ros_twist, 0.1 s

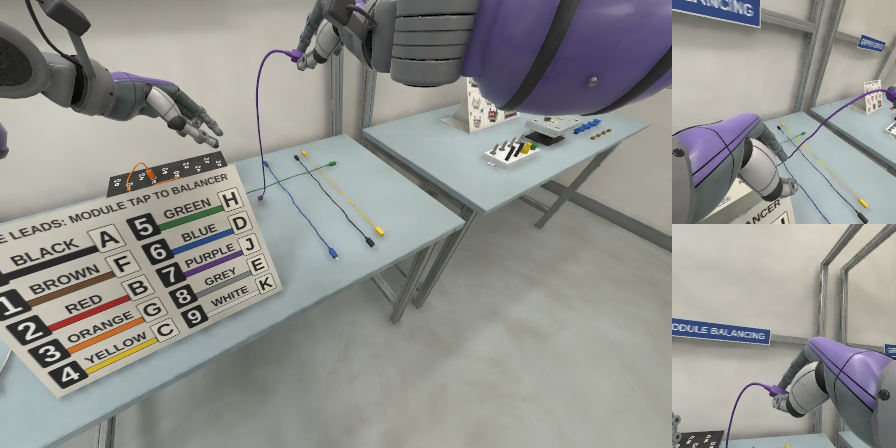R 586 50 437, 49 64 -59, 77 0 64, 1, tips 15 35 125, 17 58 126, 7 45 63, -10 43 56. L 542 216 329, 12 -63 -77, -98 -19 1, 16, tips 15 -25 124, 15 -69 126, 6 -44 74, -10 -40 66. Base. Head 0 46. Camera 148 0 510, 70 0 -72, 0 -100 0

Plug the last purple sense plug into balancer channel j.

right_twist: {linear: {x: 0.006, y: -0.003, z: 0.107}, angular: {x: 0.00, y: 0.00, z: 0.00}}
right_gripper: {position: 0.000}
right_thumb: {thumb_x: 0.000, thumb_y: -0.050, thumb_z: 0.010}
right_index: {index_x: -0.012, index_y: 0.039, index_z: 0.019}
right_middle: {middle_x: 0.000, middle_y: 0.000, middle_z: 0.000}
right_ring: {ring_x: 0.000, ring_y: 0.000, ring_z: 0.000}
left_twist: {linear: {x: 0.034, y: -0.007, z: -0.025}, angular: {x: -0.01, y: 0.02, z: -0.15}}
left_gripper: {position: 0.016}
left_thumb: {thumb_x: 0.000, thumb_y: 0.000, thumb_z: 0.000}
left_index: {index_x: 0.000, index_y: 0.000, index_z: 0.000}
left_middle: {middle_x: 0.000, middle_y: 0.000, middle_z: 0.000}
left_ring: {ring_x: 0.000, ring_y: 0.000, ring_z: 0.000}
cmd_vel: {linear: {x: 0.000, y: 0.000}, angular: {z: 0.00}}
head: {pan: 0.00, tilt: 0.00}
